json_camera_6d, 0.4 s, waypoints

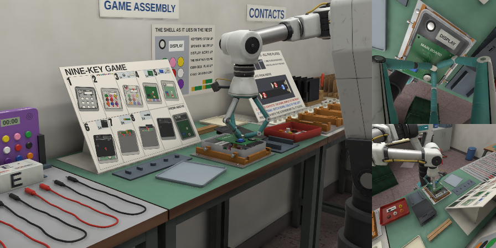R 163 61 1259, -1 98 22, 65 -16 74, 13, tips 0 -11 166, 12 7 167, -11 7 167. Camera 1151, 1 -98 -22
{"arm": {"position": [0.163, 0.061, 1.259], "rotation": [-0.756, -0.148, 0.638, 0.655, -0.161, 0.738], "gripper": 0.013, "thumb": [0.000, -0.011, 0.166], "index": [0.012, 0.007, 0.167], "middle": [-0.011, 0.007, 0.167]}}

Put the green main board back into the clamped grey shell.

{"arm": {"position": [0.164, 0.073, 1.264], "rotation": [-0.750, -0.146, 0.645, 0.661, -0.177, 0.729], "gripper": 0.000, "thumb": [0.000, -0.007, 0.164], "index": [0.005, 0.005, 0.163], "middle": [-0.005, 0.003, 0.164]}}
